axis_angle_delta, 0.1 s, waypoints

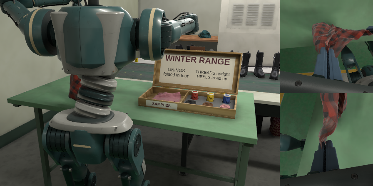R 363 83 197, -12 57 -81, 97 23 1, 2. L 392 233 343, 0 0 -100, -47 -88 0, 2. Base. Camera -872 -355 493, 93 19 -31, 20 -98 0

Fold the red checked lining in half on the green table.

right position: -1.8 -2.0 2.3; rotation: -0.84 -0.15 -0.52 9.5; gripper: 0.0
left position: -1.4 1.5 -0.8; rotation: 0.00 0.00 1.00 23.4; gripper: 0.0
base: 0.0 0.0 0.0
